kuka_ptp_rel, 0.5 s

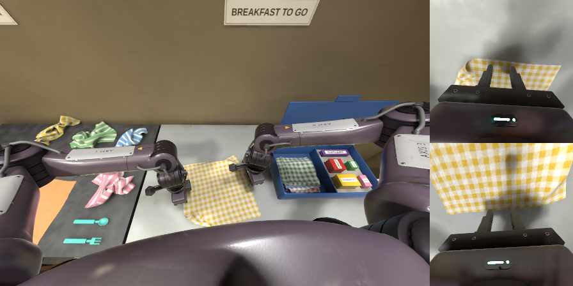R joints 84 51 -114 119 -67 -17 60, 352 -196 44, 0 0 -100, 100 10 0, 38. L joints 74 34 -103 118 -77 -22 -91, 323 97 44, 0 0 -100, 100 10 0, 37. Torso joints 768. Base. Head -8 54. Camera 128 -11 669, 58 -8 -81, -14 -99 0

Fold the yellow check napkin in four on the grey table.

R: PTP_REL {A1 -3.14, A2 -1.57, A3 -1.37, A4 -3.56, A5 3.61, A6 -1.99, A7 -2.50}
L: PTP_REL {A1 -1.20, A2 -0.91, A3 -3.55, A4 -3.16, A5 4.59, A6 -1.86, A7 -2.88}
